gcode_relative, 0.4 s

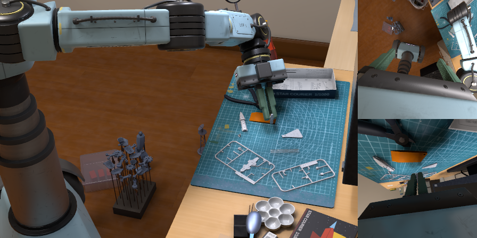R 521 -372 42, -19 -74 -65, 97 -25 0, 6. L 417 -66 390, 0 0 -100, 0 -100 0, 110. Camera -101 -1281 899, 31 72 -62, 89 -44 -7

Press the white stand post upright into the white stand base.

T1 G91 G1 X3.8 Y-9.5 Z-0.3 A0.0 B0.3 C-0.1 S0.1
